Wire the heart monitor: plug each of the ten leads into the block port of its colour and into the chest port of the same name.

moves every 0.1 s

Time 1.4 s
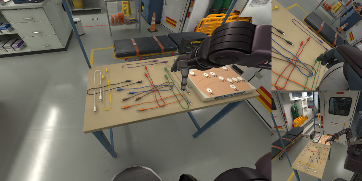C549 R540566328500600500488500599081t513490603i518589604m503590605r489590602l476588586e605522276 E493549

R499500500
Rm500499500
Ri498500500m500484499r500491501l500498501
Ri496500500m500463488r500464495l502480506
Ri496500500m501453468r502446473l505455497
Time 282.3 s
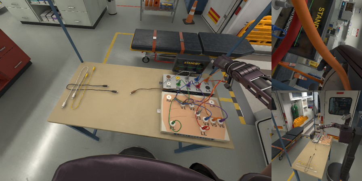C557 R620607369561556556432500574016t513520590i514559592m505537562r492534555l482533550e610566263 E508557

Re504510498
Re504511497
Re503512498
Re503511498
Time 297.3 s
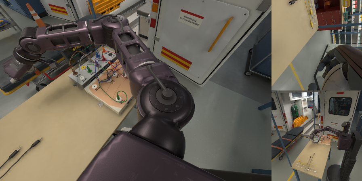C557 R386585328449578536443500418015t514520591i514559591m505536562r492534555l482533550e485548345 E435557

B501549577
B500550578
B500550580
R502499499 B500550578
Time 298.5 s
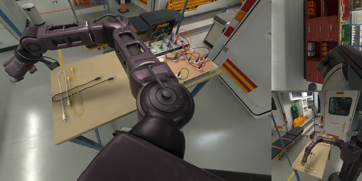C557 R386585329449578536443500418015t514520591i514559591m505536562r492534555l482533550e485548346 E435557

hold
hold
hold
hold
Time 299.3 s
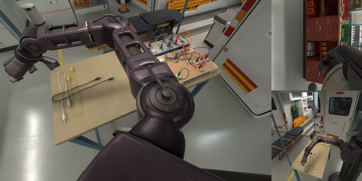C557 R385585329448577537443501418015t514520591i514559591m505536562r492534555l482533550e485549346 E435557

R487493506509500508500
R483490508512500511500e494494498
R480486509515499514500e493493497
R478481509518497517500e494492498
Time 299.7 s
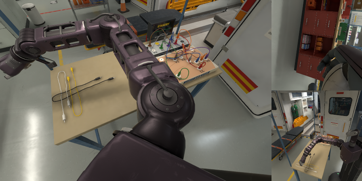C557 R379581333438563547442505419015t514520591i514559591m505536562r492534555l482533550e483547345 E435557

R477478506520494518500e492495497
R476475501522491519500e491494496
R477473495525488520500e492495496
R478472487527484520500e491492495
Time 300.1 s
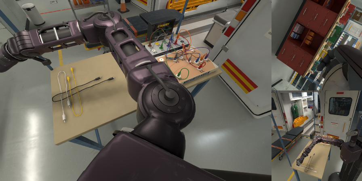C557 R369571335421530553449515415015t514520591i514559591m505536562r492534555l482533550e479545343 E435557

R482474479529480519500e491491495
R486479471531476517500
R491487464533472514500e488489493
R497498461534469509500e490490493
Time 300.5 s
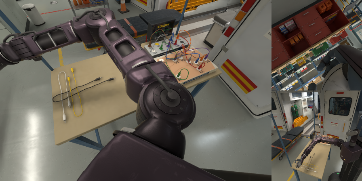C557 R362562324405492530469540414015t514520591i514559591m505536562r492534555l482533550e475542341 E435557

R504509460537467504500e489486492
R511522465539466498500e489487492
R517533473540466493500e489486491
R522542486541469487500e490487491
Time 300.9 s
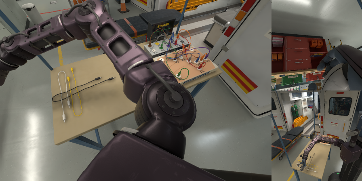C557 R366569309403490479505579439015t514520591i514559591m505536562r492534555l482533550e471536338 E435557

R526546502543472484500e490487491
R529547519545476480500e491485490
R531542534545480477500e490485489
R532533548546485476500e492486490
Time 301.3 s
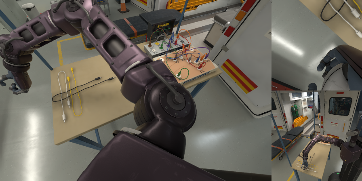C557 R377588314418533454539592498015t514520591i514559591m505536562r492534555l482533550e468531334 E435557

R531522559545490476500e493487490
R530509566545494477500e493487490
R527496567543498480500e494488491
R525484565541500482500e496488492
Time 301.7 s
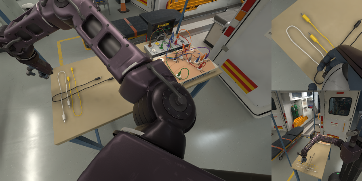C557 R389594340438576480560562550015t514520591i514559591m505536562r492534555l482533550e466526331 E435557

R521476559538502484500e495491492
R518470552534503487500e495491492
R515468544531504490500e496492493
R512468535527504492500e497494494
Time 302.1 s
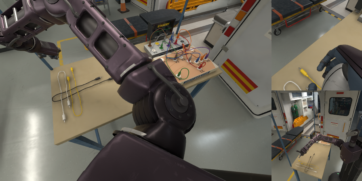C557 R397584363453586520570522568015t514520591i514559591m505536562r492534555l482533550e464522328 E435557

R510472526522504494500e497496496
R507478517516503496500
R504485510510502498500
R502492504505501499500
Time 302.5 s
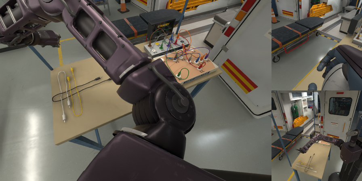C557 R400576372460581542574501568015t514520591i514559591m505536562r492534555l482533550e463520327 E435557

hold
hold
R501502498t500499500i500502500
R501513498t499497500i499504500
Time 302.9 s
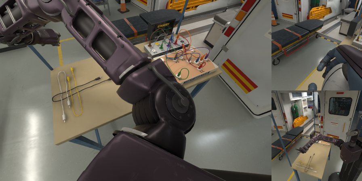C557 R400575373460581543574500567016t514520591i514559591m505536562r492534555l482533550e463520327 E435557

R501526499
R500539499i500502500
R500547499t500499500
R501551498
